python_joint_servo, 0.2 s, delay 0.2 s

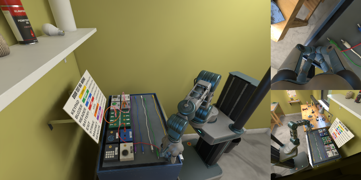R joints -24 -7 10 108 0 61 135, 512 248 991, 0 0 -100, -24 -97 0, 7, tips 0 -13 156, 13 0 156, 0 13 156, -13 0 156. Torso joints 594. Base. Camera 771 561 1676, -19 -81 -55, -97 23 -1
arm.servo_j([-0.414, -0.130, 0.177, 1.892, 0.001, 1.073, 2.358])
arm.gripper.move(0.007)
arm.move_thumb(0.000, -0.013, 0.156)
arm.move_index(0.013, 0.000, 0.156)
arm.move_middle(0.000, 0.013, 0.156)
arm.move_ring(-0.013, 0.000, 0.156)
torso.move(0.594)
base.move(0.000, 0.000, 0.000)

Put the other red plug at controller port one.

arm.servo_j([-0.415, -0.129, 0.174, 1.887, 0.001, 1.081, 2.358])
arm.gripper.move(0.000)
arm.move_thumb(0.000, -0.007, 0.154)
arm.move_index(0.004, 0.000, 0.151)
arm.move_middle(0.000, 0.003, 0.152)
arm.move_ring(-0.003, 0.000, 0.151)
